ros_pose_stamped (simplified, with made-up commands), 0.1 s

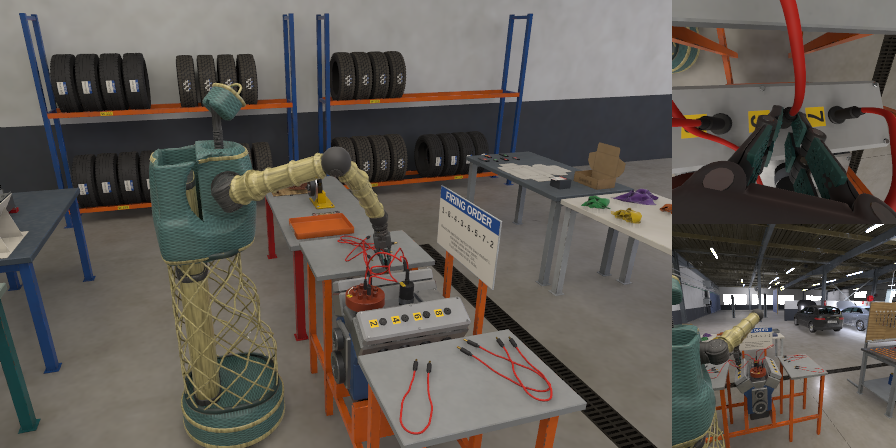R 765 -307 92, 16 -7 -99, 94 -30 17, 15. Base. Camera -28 -2282 1128, 25 90 -37, 96 -27 -1
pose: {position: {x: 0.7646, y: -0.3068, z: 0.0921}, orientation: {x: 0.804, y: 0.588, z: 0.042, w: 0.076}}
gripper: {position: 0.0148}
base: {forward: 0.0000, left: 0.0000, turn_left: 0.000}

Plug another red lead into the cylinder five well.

pose: {position: {x: 0.7641, y: -0.3071, z: 0.0893}, orientation: {x: 0.804, y: 0.588, z: 0.042, w: 0.076}}
gripper: {position: 0.0001}
